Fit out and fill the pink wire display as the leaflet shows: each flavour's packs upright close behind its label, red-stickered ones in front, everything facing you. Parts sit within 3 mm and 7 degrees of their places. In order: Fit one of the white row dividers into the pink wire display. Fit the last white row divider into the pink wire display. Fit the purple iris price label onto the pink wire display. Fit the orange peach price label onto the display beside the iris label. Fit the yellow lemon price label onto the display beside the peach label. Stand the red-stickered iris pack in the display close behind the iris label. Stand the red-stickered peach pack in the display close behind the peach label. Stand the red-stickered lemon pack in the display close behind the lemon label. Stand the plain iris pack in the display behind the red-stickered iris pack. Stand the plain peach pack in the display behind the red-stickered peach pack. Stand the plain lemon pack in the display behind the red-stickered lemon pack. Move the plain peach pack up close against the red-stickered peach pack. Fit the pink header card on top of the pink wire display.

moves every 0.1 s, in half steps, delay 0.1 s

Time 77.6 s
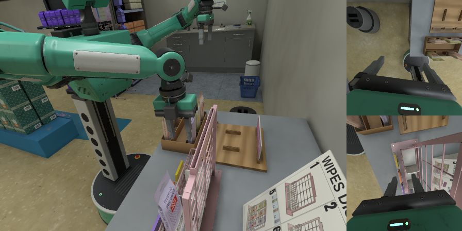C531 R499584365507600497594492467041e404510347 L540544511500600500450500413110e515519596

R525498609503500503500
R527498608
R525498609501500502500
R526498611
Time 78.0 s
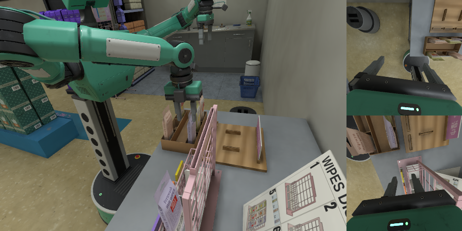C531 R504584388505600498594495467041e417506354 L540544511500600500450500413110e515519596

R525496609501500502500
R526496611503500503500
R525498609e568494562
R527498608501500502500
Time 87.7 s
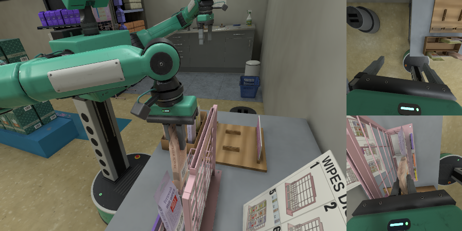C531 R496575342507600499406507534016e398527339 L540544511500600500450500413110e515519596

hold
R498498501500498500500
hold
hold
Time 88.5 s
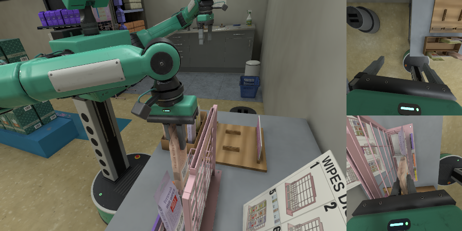C531 R496575342507600499406507533016e398527339 L540544511500600500450500413110e515519596

R504520505503500497500
R503540503505500496500
R503556501
R500574500
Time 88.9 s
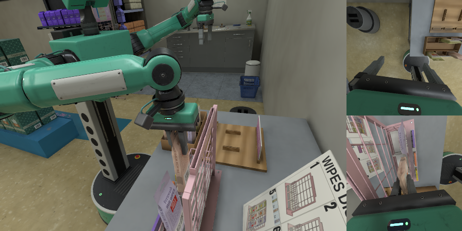C531 R497582342510600501406509533016e398529339 L540544511500600499450499413110e515519596

R499578503
R498568501
R498552501e509518501
R496534502e507508501
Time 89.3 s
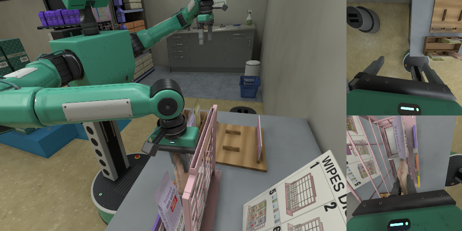C531 R498597342510600502406509533016e398536338 L540544511500600500450500413110e515519596

R496522502
R498510501
hold
hold
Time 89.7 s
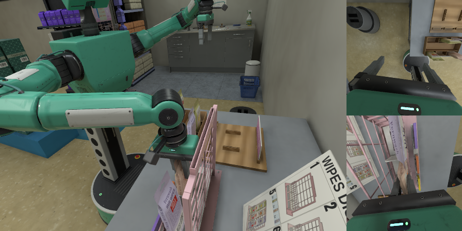C531 R497602342510600502406509533016e398538338 L540544511500600500450500413110e515519596

hold
R498498501500500500517
hold
hold
hold
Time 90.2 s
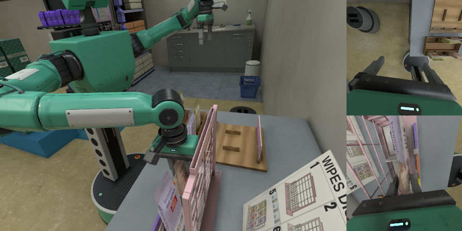C531 R498602342510600502406509533033e398538338 L540544511500600500450500413110e515519596

hold
hold
hold
R491498504
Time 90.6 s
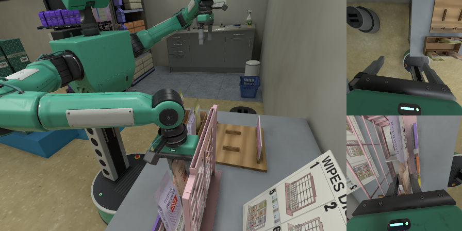C531 R497602342510600502406509533033e398538338 L540544511500600500450500413110e515519596

R487496506500500500503
R489486505
R494476502500500500504
R498466501
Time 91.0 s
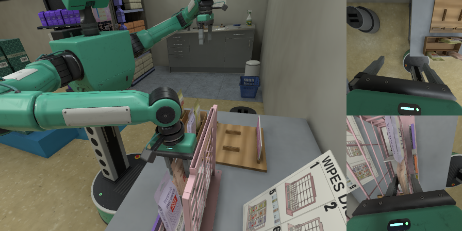C531 R496600343510600502406509533040e397537338 L540544511500600500450500413110e515519596

R498458501
R498444501
R499434503
R499442507
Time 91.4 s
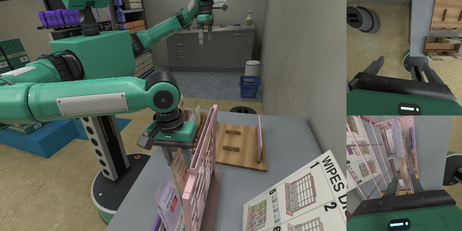C531 R496590343510600502406509533040e396534338 L540544511500600500450500413110e515519596

R501458517
R507472541
R509480568
R508486590e528484510
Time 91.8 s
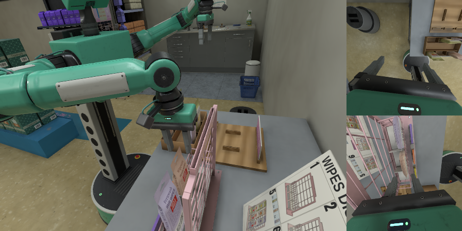C531 R497582349510600502406509533040e397531339 L540544511500600500450500413110e515519596

R507490603501500502500e536484513
R506496611e541488515
R504500611499500503500e545490518
R502500610500500504500e548488521
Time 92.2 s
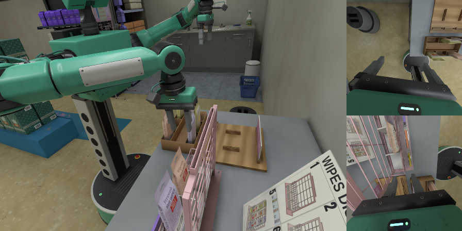C531 R499581371508600501406507533040e403527341 L540544511500600499451499413110e515519596

R500500611
R499502609501500502500
R497504610501500502500
R497506610502500504500
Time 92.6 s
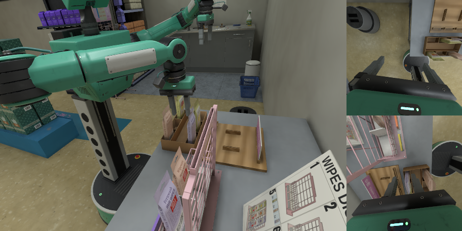C531 R499582395506600501406505533040e413525346 L540544511500600500450500413110e515519596

R497506610e562488539
R497506610499500503500
R495504611499500503500
R495504609
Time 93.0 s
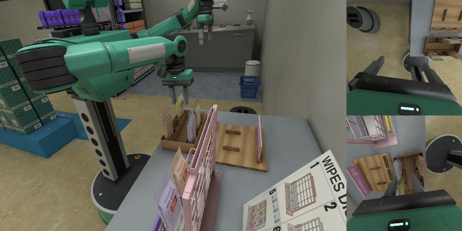C531 R499583419503600500406503534040e426522353 L540544511500600500450500413110e515519596

R493504610501500502500
R494504607502500504500
R495504609e563494566
R495502611501500502500e561490572
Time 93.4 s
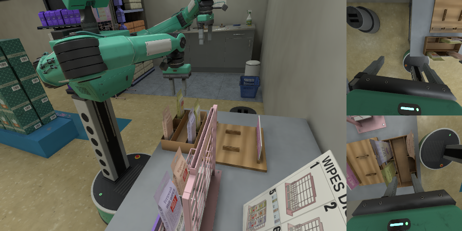C531 R498584442500600500406500534040e440521365 L540544511500600499450499413110e515519596

R496500608
R496500593501500502500
R497502573
R497508545
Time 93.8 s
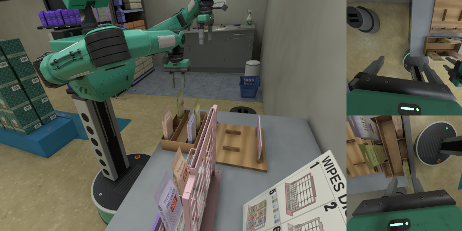C531 R497585462499600500406499534040e452519380 L540544511500600499450499413110e515519596

R498510520
R498508505
hold
hold
